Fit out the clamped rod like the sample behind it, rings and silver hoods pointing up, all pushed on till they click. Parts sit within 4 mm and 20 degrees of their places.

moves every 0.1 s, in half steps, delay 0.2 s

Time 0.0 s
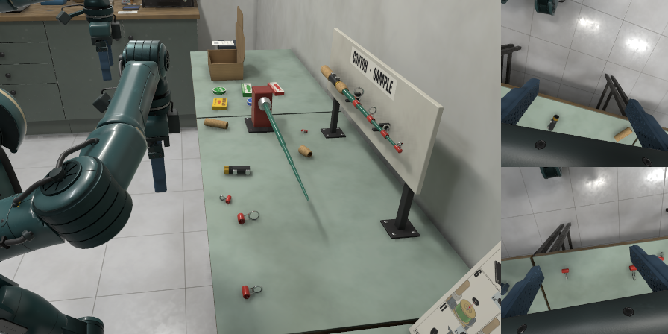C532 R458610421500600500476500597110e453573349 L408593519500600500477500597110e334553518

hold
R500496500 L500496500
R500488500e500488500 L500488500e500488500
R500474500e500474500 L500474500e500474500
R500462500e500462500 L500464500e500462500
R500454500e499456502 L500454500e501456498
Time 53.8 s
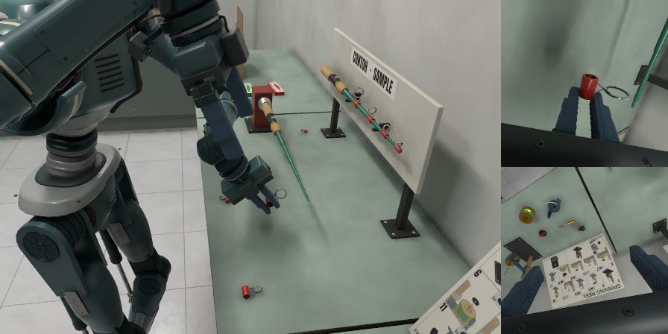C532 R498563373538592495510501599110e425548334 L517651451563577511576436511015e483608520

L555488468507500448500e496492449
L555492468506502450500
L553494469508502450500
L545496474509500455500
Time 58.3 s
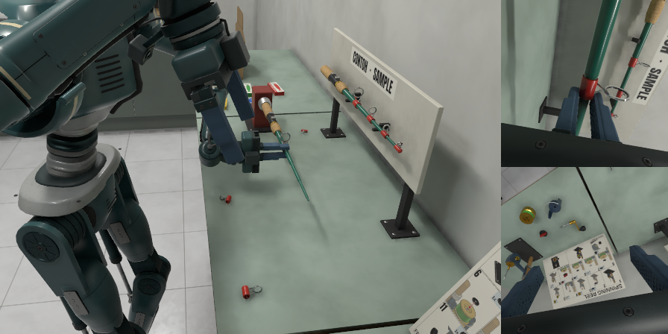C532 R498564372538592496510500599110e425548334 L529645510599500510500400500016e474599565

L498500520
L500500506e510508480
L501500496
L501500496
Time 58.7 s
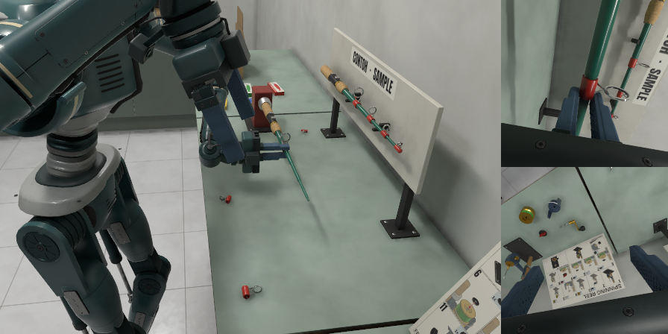C532 R498564373538592496510500599110e425548334 L529645510599500513500400500016e474600564

hold
hold
hold
L500500494500502500515
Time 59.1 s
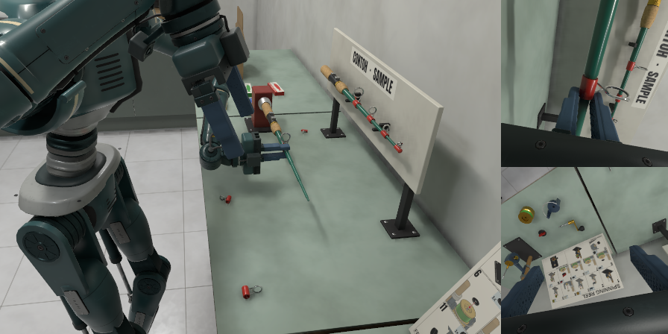C532 R498563374539592496510501599110e426548334 L529645510599499517499400499015e475601561

hold
L502500494
hold
L496500499
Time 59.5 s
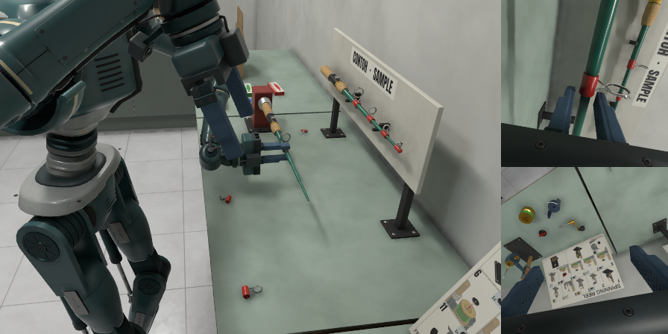C532 R498563373538592496510501599110e425548334 L529645509599499516499400499030e475601561

L474500490499500502500
L453500476497500510500e483522501
L463496448496498528500e492518491
L487492423493498544503e515506471
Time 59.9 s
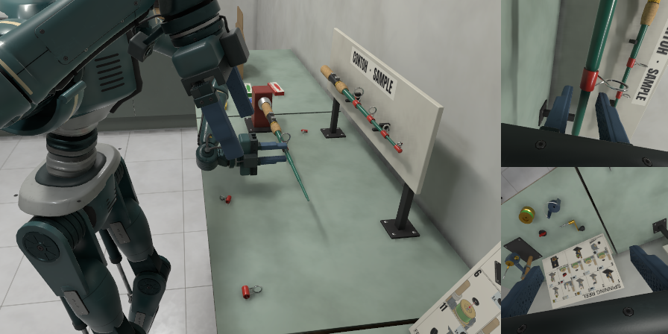C532 R498563373538592496510501599110e425548334 L526645508599501516501400499030e475602561

L501490409491500552500e529498456
L505490406491500554500e532498447
L503490405490500555500e532496439
L500490406490500555500e532494432
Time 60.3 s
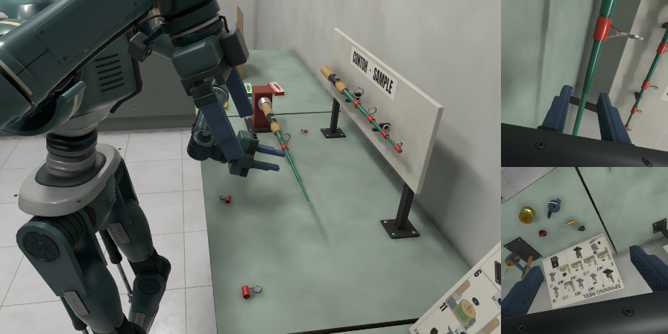C532 R498564373538592496510501599110e425548334 L523643491593534516533406505033e477604555

L498490408491500554500
L498488406491500554500
L496488405490500555503
L496486405490500555500
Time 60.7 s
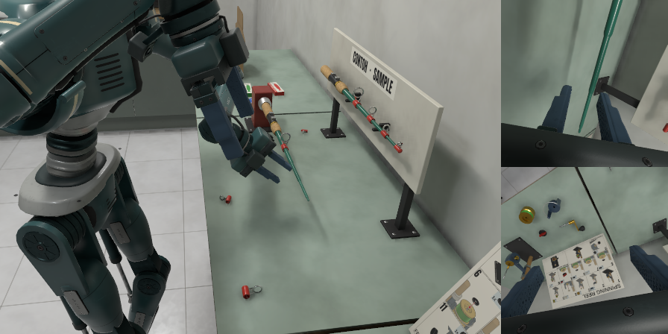C532 R498563373538592495510501599110e425548334 L523641470571569512568428511033e483603541

L494484407490500555500
L494482407491500554500
L493482408491500554500
L494482413491500552500
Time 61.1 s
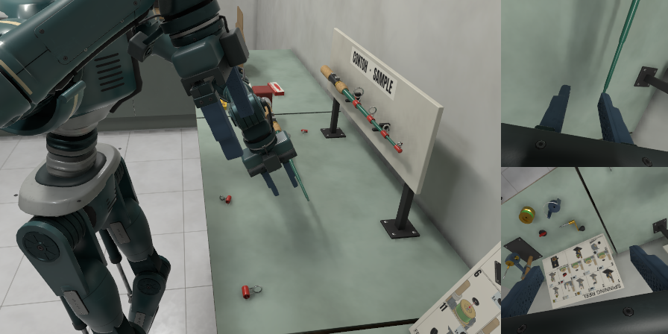C532 R498563373538592495510501599110e425548334 L522637449537593506592463516036e487601521

L495486430493500540500
L497490451495498526500
L498496477498498514500
hold
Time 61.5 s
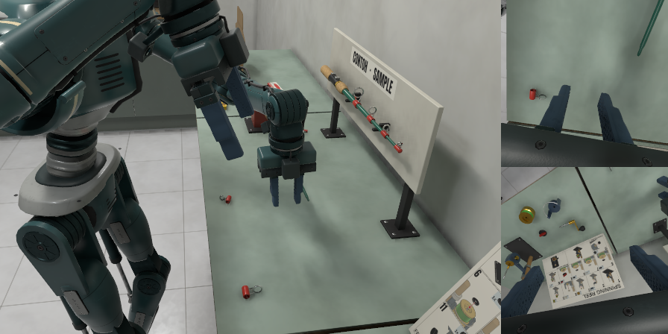C532 R498563373538592495510501599110e425548334 L521634432503600500599497517036e488594500

hold
hold
hold
hold
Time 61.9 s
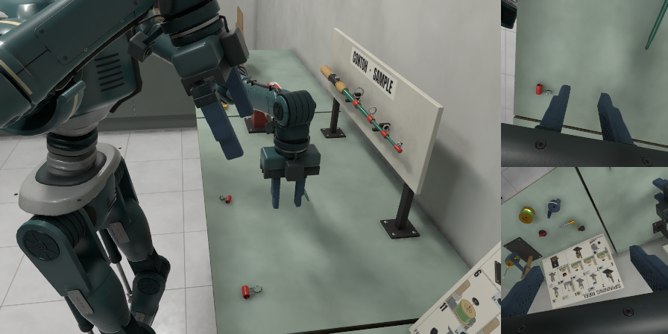C532 R498563373538592496510501599110e425548334 L521633430499600500598501517036e487591496

B499498500
B496493500
B493486500
L499498498 B489479499
B486474499
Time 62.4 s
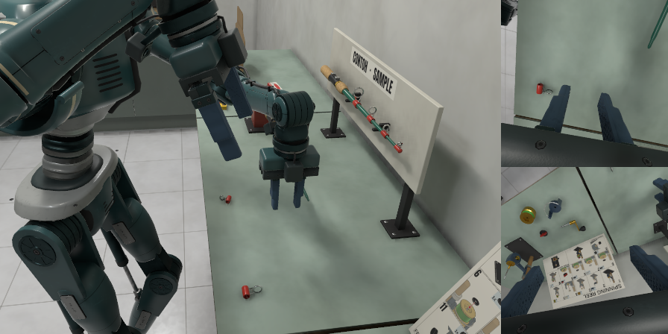C532 R497563372538592495510501599110e425548333 L520634429499600500598501518036e486591495

B484470499
B484468499
B483467499
B484469500
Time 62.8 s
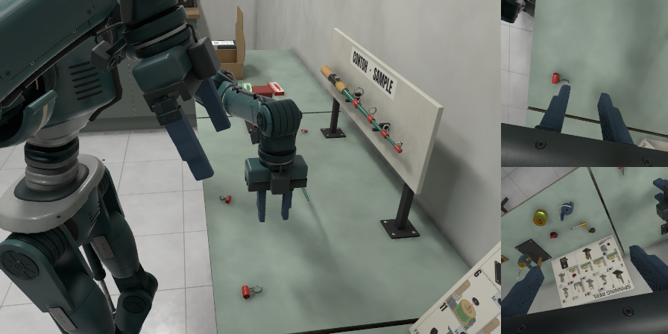C532 R489563360538592495511501599110e417548323 L512633417499600500599501517036e480591485

B485471500
B487476499
B490482499
B494489500
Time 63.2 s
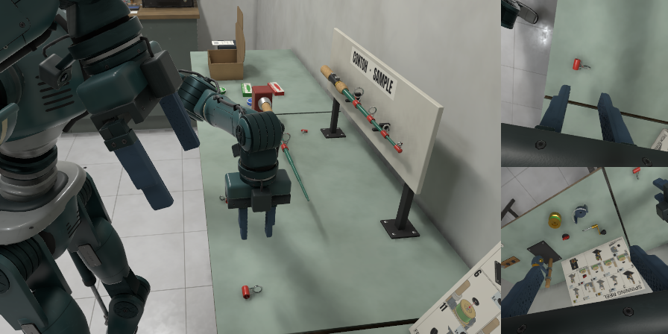C532 R481563347539592495511501599110e409548310 L504633404499600500599501517036e471591471

hold
hold
hold
hold
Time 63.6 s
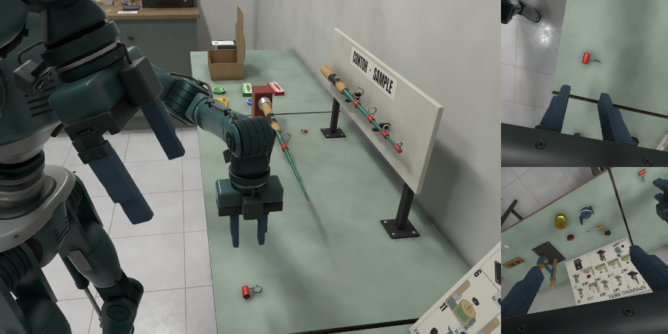C532 R478563343539592495511500599110e405548304 L501633400499600500599501517036e468591466

hold
hold
hold
hold
R500508500e500508500 L500508500e500508500
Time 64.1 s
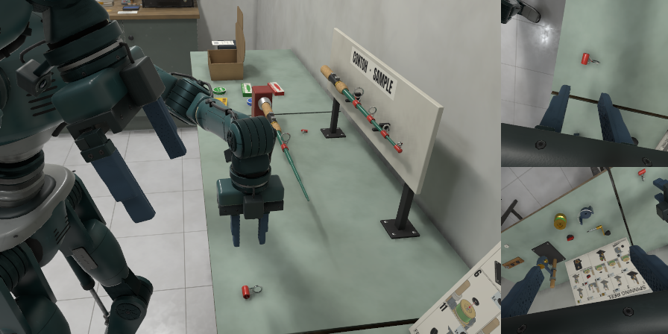C532 R478563344538592495511501599110e405548305 L501633401499600500599501517036e468591466

R500522500e500522500 L500522500e500522500
R500538500e500536500 L500536500e500536500
R500548500e498544499 L500548500e500544500
R500552500e496548499 L500554500e498548499
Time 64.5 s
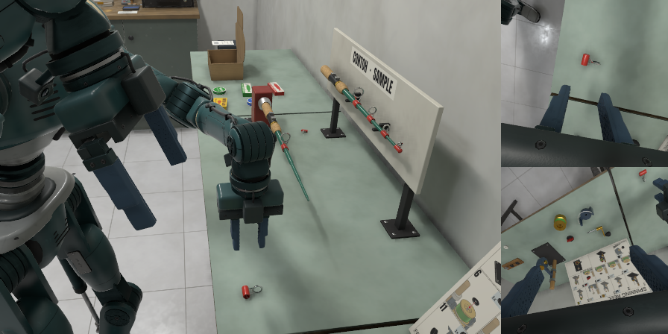C532 R478567344539592495511501599110e405550305 L501637401499600500599501517036e468594466

R500548500e498546499 L500550500e498546499
R500542500e500542500 L500542500e500542500
R500540500e500542500 L500540500e500540500
R500538500e500540500 L500538500e500540500
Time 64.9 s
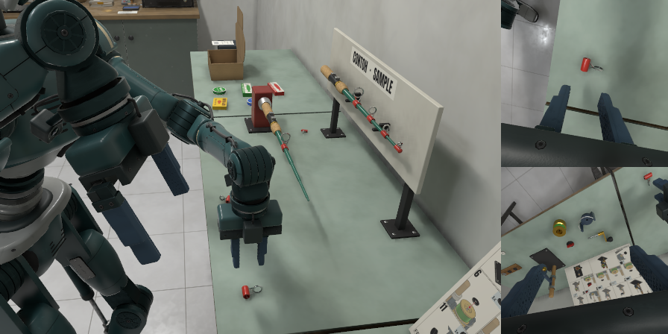C532 R478578344539592495511501599110e405560304 L501648401499600500599501517036e467604466

R500540500e500540500 L500540500e500540500
R500540500e500540500 L500540500e500540500
R500536500e502538501 L500536500e502538501
R500526500e504534501 L500524500e502534501
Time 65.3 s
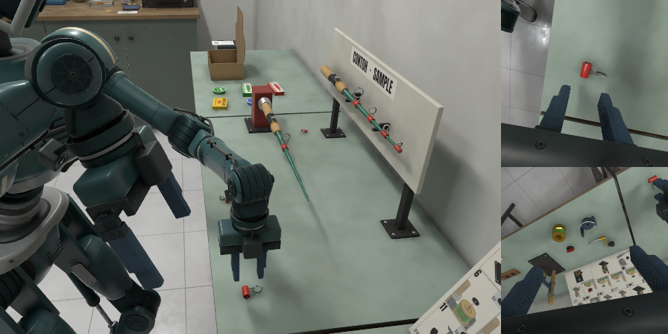C532 R478587344538592495511501599110e405569304 L501657401499600500599501517036e467613466

L500510500
hold
hold
hold
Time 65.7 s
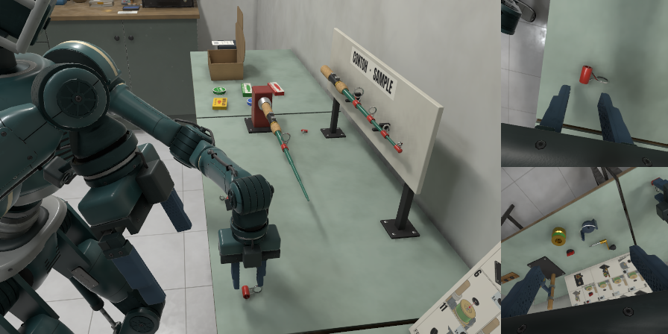C532 R478591344538592495511501599110e405576305 L501661401499600500599501517036e468619466

hold
L500518500500500500497
L499536498500500500492
L499546498500502500500
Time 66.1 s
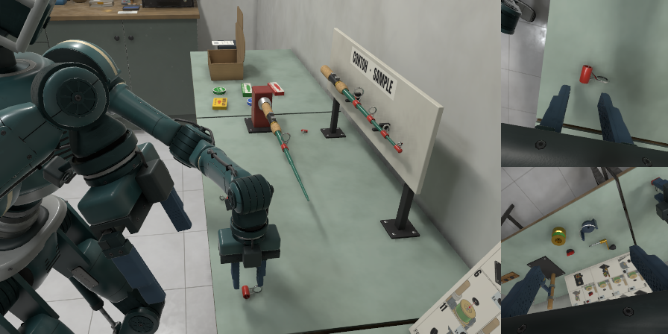C532 R478591344538592495511501599110e405576305 L501661401499600500599501517036e468619466

L501544498500502500496
L500536500
L498524499
L500512500
